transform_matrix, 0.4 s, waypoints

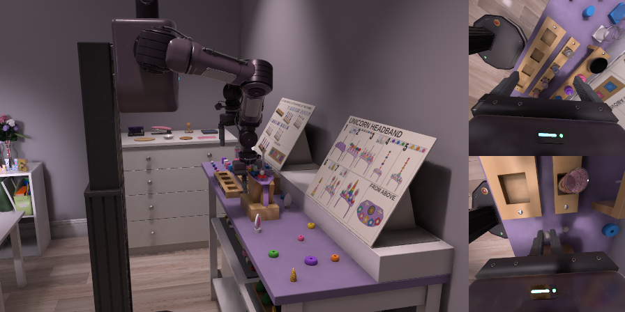R 392 72 34, 1 0 -100, 100 0 1, 12. L 383 305 183, 0 -1 -100, 87 50 -1, 110. Base. Camera 57 -1337 514, 19 95 -23, 98 -20 -1
right matrix: -0.005 1.000 0.005 0.392 1.000 0.005 -0.002 0.072 -0.002 0.005 -1.000 0.034; gripper: 0.012
left matrix: -0.501 0.865 -0.001 0.383 0.865 0.501 -0.009 0.305 -0.007 -0.005 -1.000 0.183; gripper: 0.110
base: 0.000 0.000 0.000

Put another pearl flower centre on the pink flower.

right matrix: 0.021 1.000 0.005 0.391 1.000 -0.021 -0.002 0.063 -0.001 0.005 -1.000 0.159; gripper: 0.000
left matrix: -0.501 0.865 -0.001 0.383 0.865 0.501 -0.008 0.305 -0.006 -0.005 -1.000 0.183
